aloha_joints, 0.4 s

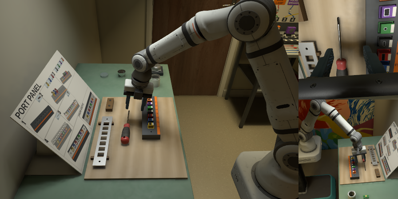R joints 35 29 101 4 41 54, 533 -321 83, 16 -6 -99, -99 2 -16, 53. Torso joints 461. Base. Camera 529 409 674, -6 -80 -60, -100 5 3
[0.613, 0.510, 1.756, 0.064, 0.715, 0.936, 0.48, 0.461, 0.000, 0.000, 0.000]

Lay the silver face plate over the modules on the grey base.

[0.426, 0.483, 1.840, 0.064, 0.479, 1.118, 0.58, 0.461, 0.000, 0.000, 0.000]
